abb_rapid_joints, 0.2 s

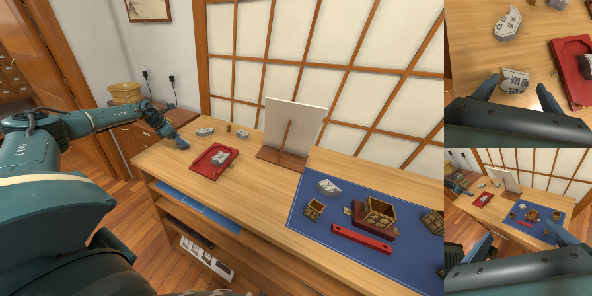R joints 102 89 -36 133 -58 86 19, 287 -255 399, 64 44 -63, 61 -79 7, 110. L joints 83 76 -95 66 -62 52 -45, 537 545 48, 51 -24 -83, -41 -91 2, 80. Torso joints 381. Base. Head 32 36. Camera 104 46 464, 68 43 -59, 53 -85 0
T_ROB_R: MoveAbsJ [102.0,89.0,-35.5,132.9,-57.8,86.3,19.3], vmax, fine, tool0;
T_ROB_R: g_MoveTo 110.0;
T_ROB_L: MoveAbsJ [82.7,75.6,-95.4,65.8,-61.9,51.6,-44.9], vmax, fine, tool0;
T_ROB_L: g_MoveTo 79.6;
Set_torso [381.4];
Set_base [0.0,0.0,0.0];
Set_head [32.1,36.4];

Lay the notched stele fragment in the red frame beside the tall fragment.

T_ROB_R: MoveAbsJ [102.0,89.1,-35.6,133.0,-57.8,86.2,19.3], vmax, fine, tool0;
T_ROB_L: MoveAbsJ [80.6,73.8,-95.5,63.5,-60.2,49.9,-46.8], vmax, fine, tool0;
